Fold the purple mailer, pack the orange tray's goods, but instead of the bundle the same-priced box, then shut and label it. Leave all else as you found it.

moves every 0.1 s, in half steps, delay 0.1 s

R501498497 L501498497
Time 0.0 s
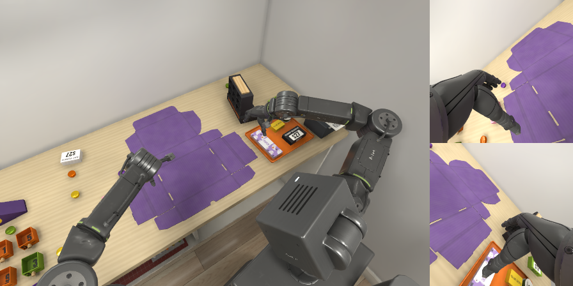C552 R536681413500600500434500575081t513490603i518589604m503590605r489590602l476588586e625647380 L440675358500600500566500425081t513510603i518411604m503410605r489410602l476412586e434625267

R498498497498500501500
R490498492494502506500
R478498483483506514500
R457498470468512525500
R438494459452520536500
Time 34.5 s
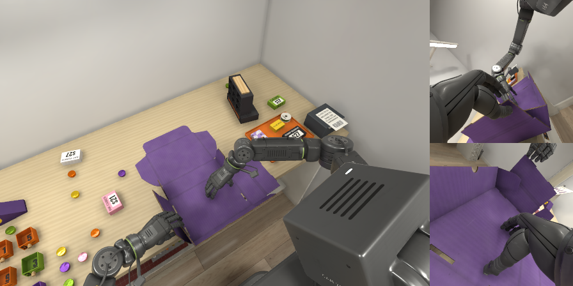C552 R503714361498600500417499445075t512495604i517580605m503585604r489581602l476582589e594663368 L467682314543582539439558446029t513482605i518440605m503440605r490440602l477438592e431653213

R503454498t501512500i500489500m500488500r500488500l500490501 L470492491485500517500t500516500i500483500m500483500r500485500l500485498
R503442501500504500500t500509500i500488500m500488500r500488500l500487501 L510488520475502528500t500517500i500483500m500483500r500483500l500486496
R505436508t500508500i500495500m500488500r500495500l500490500 L546484546467502538500t500516499i500487500m500483500r500483500l500489495
R507434515500502500500t500502500i500495500m500495500r500495500l500496500 L561484563465500541500i500491498
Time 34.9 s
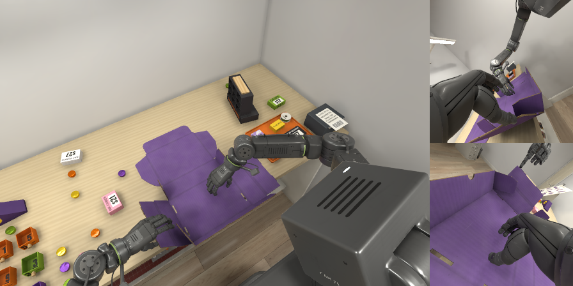C552 R503708361500600500416500446042t513513604i517566605m503568605r489566602l477568592e595661369 L460682310538586533436550442067t513500605i518421606m503421606r489422603l476420590e430648211

R508432521t500502500i500497500m500496500r500497500l500498500 L567490571466498540500i500495499l500495497
R509432525t500510498i500493499m500497499e503464512 L568502570470496538500
R508434531t500499500i500499500m500499500l500500499 L569522567476496529500
R506438536497500499500t500499500l500500499 L570542565483498522500
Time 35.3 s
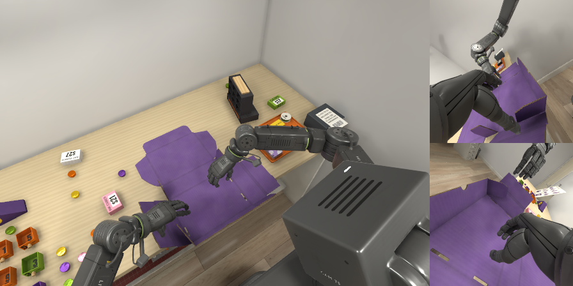C552 R504698364499600500415500447029t513518604i517560605m503561605r489561602l477562592e596656371 L469681320518597515427524436081t513510603i518412605m503410606r489410603l477414587e427656229

R503450546496500498500t500497500m500500501 L569558563487498517500
R499462555492500495500 L568568561490500514500
R498478560491500494500t500501500m500499500l500500501 L566572560490500514500
R496486564490500495500e465478508 L563574555490500511500
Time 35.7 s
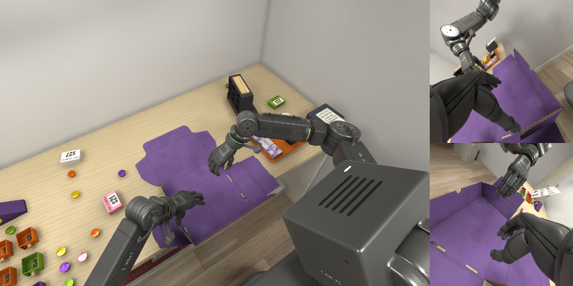C552 R504690370501600499415500447030t513518604i517560605m503560606r489561602l477562591e595652372 L479688330507600506426509433081t513510603i518411604m503410606r489410603l477415587e429664247

R494492565490500495500e463470509 L556574547492500510500
R494494565491500494500e457464511 L545572538494500509500
R494496565491500494500e452464510 L529574524
R493496564491500494500e445468507 L516572511
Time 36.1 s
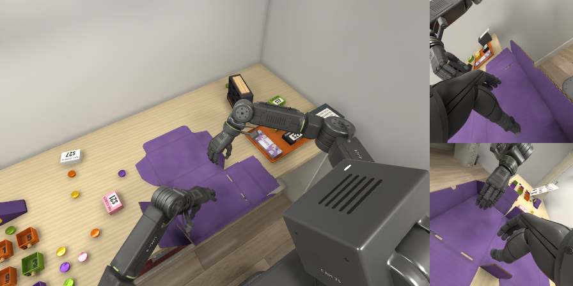C552 R503688381504600492415499447029t513519604i517560605m503560605r489561602l477562592e590648374 L488700339501600501426501433081t513510603i518411604m503410606r489410603l477415587e435670260

R494496561491500494500e447466503 L508566502
R494496554494500494500e446470501 L503556498
R496496543495500496500e452476500 L501544497
R498496530e464482499 L501534497
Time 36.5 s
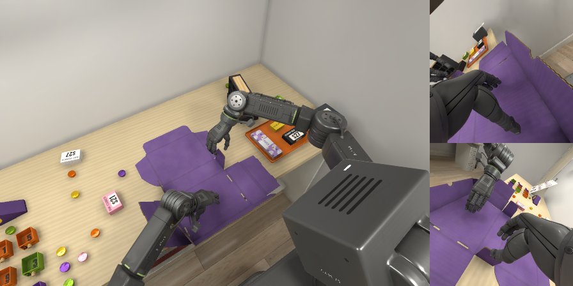C552 R502688391507599487416499447029t513519604i517560605m503560605r489561602l477562592e582642374 L490710340500600500425500433081t513510603i518411604m503410606r489410603l477415587e438675260

R500498514499500498500 L501528497
L501524497
R501500502
L499522498
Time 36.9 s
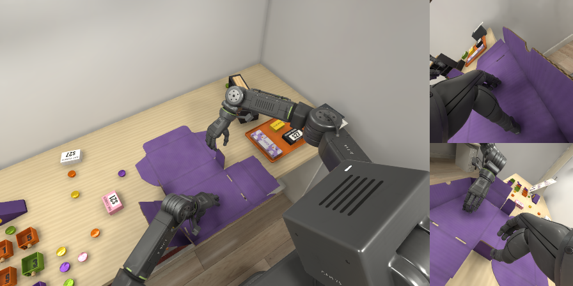C552 R502687394509599485415499447029t513519604i517560605m503560605r489561602l477562592e578640374 L490714340501600502426502433081t513510603i518411604m503410604r489410603l477415587e439676259

hold
Lm500501502
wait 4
R500500504
Lm500501503
